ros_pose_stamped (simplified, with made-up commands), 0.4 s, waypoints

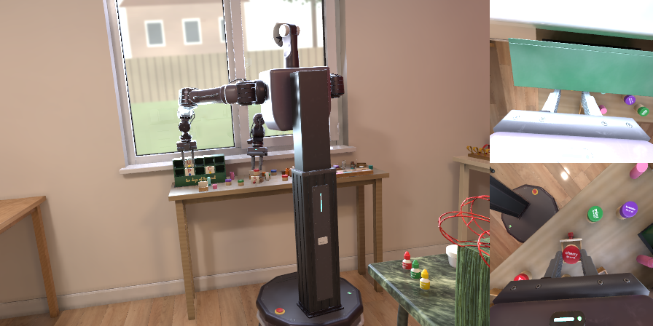R 430 79 84, -18 18 -97, 71 70 0, 34. L 568 446 147, 7 -1 -100, -17 -99 0, 40. Base. Camera -1496 730 481, 94 -28 -17, -30 -95 -7
right_pose: {position: {x: 0.4303, y: 0.0793, z: 0.0841}, orientation: {x: -0.382, y: -0.915, z: -0.050, w: 0.119}}
right_gripper: {position: 0.0340}
left_pose: {position: {x: 0.5685, y: 0.4459, z: 0.1473}, orientation: {x: 0.996, y: -0.085, z: 0.034, w: 0.004}}
left_gripper: {position: 0.0401}
base: {forward: 0.0000, left: 0.0000, turn_left: 0.000}

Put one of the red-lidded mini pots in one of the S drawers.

right_pose: {position: {x: 0.4340, y: 0.0768, z: 0.0432}, orientation: {x: -0.383, y: -0.915, z: -0.050, w: 0.119}}
right_gripper: {position: 0.0294}
left_pose: {position: {x: 0.4923, y: 0.4335, z: 0.1447}, orientation: {x: 0.990, y: -0.136, z: 0.030, w: 0.007}}
left_gripper: {position: 0.0590}
base: {forward: 0.0000, left: 0.0001, turn_left: 0.000}
